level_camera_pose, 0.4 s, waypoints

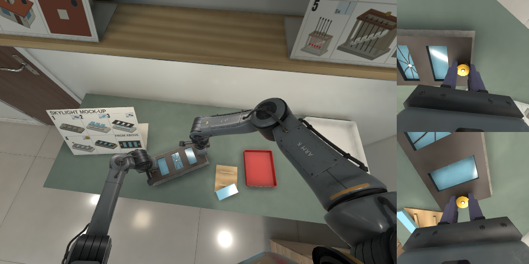R 10 900 274, 0 100 0, -23 0 97, 27. L -242 900 174, 0 100 0, -98 0 -21, 27. Base. Camera 978, 0 92 40, 100 0 0
R503725319500600500477500597027 L440725293500600500402500479027 B500500500

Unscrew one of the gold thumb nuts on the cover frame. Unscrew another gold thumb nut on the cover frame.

R502725319500600500431500572039 L440725293500600500426500432039
